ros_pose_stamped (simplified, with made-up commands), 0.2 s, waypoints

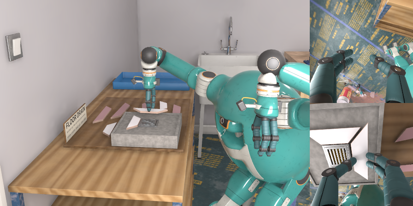R 366 -295 116, 1 -1 -100, -58 -81 0, 22, tips 0 -20 145, 12 19 147, -12 19 147. L 368 399 199, 13 8 -99, -38 -92 -12, 39, tips 0 29 145, 12 -28 147, -12 -28 147. Base. Camera 1039 1063 628, -44 -85 -31, -89 46 -2
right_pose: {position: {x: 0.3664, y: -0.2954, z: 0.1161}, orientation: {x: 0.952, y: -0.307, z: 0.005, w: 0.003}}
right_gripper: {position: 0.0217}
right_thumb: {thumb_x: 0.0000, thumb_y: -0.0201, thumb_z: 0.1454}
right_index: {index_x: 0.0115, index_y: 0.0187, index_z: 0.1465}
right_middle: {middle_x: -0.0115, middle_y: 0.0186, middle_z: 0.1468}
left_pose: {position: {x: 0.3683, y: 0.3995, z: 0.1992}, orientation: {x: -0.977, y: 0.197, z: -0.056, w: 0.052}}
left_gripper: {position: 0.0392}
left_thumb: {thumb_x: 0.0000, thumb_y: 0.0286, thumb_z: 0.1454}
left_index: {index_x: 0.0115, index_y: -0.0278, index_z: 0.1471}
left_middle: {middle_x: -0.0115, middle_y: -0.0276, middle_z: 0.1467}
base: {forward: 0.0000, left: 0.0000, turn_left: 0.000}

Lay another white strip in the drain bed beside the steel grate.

right_pose: {position: {x: 0.3633, y: -0.2847, z: 0.1122}, orientation: {x: 0.952, y: -0.307, z: 0.002, w: 0.004}}
right_gripper: {position: 0.0070}
right_thumb: {thumb_x: 0.0000, thumb_y: -0.0051, thumb_z: 0.1394}
right_index: {index_x: 0.0115, index_y: 0.0076, index_z: 0.1426}
right_middle: {middle_x: -0.0115, middle_y: 0.0064, middle_z: 0.1422}
left_pose: {position: {x: 0.3683, y: 0.3991, z: 0.1988}, orientation: {x: -0.977, y: 0.197, z: -0.057, w: 0.052}}
left_thumb: {thumb_x: 0.0000, thumb_y: 0.0292, thumb_z: 0.1461}
left_index: {index_x: 0.0115, index_y: -0.0265, index_z: 0.1464}
left_middle: {middle_x: -0.0115, middle_y: -0.0282, middle_z: 0.1467}
base: {forward: 0.0005, left: 0.0002, turn_left: 0.001}
